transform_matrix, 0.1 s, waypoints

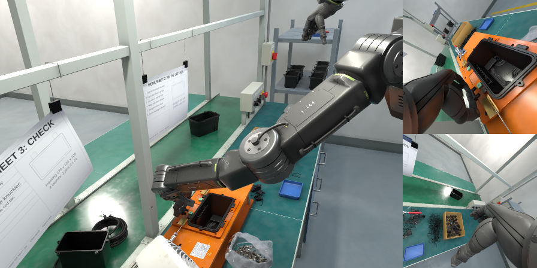R 473 56 1345, 0 0 -100, 100 0 0, 81, tips 13 -10 103, 18 89 104, 3 90 105, -11 90 102, -24 88 86. L 365 582 877, 12 12 -99, -70 72 0, 10, tips 14 -23 91, 15 -54 92, 5 -38 54, -8 -35 49, -18 -35 44. Camera -404 786 1502, 86 -31 -41, -35 -93 -3
right matrix: 0.000 1.000 -0.002 0.473 1.000 0.000 -0.002 0.056 -0.002 -0.002 -1.000 1.345; gripper: 0.081; thumb: 0.013 -0.010 0.103; index: 0.018 0.089 0.104; middle: 0.003 0.090 0.105; ring: -0.011 0.090 0.102; little: -0.024 0.088 0.086
left matrix: -0.708 -0.695 0.121 0.365 -0.685 0.719 0.120 0.582 -0.170 0.002 -0.985 0.877; gripper: 0.010; thumb: 0.014 -0.023 0.091; index: 0.015 -0.054 0.092; middle: 0.005 -0.038 0.054; ring: -0.008 -0.035 0.049; little: -0.018 -0.035 0.044

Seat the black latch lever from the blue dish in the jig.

right matrix: 0.000 1.000 -0.002 0.474 1.000 0.000 -0.001 0.056 -0.001 -0.002 -1.000 1.345
left matrix: -0.708 -0.696 0.120 0.369 -0.685 0.718 0.121 0.585 -0.171 0.003 -0.985 0.870; gripper: 0.000; thumb: 0.013 -0.026 0.089; index: 0.015 -0.049 0.090; ring: -0.008 -0.034 0.049; little: -0.018 -0.034 0.045
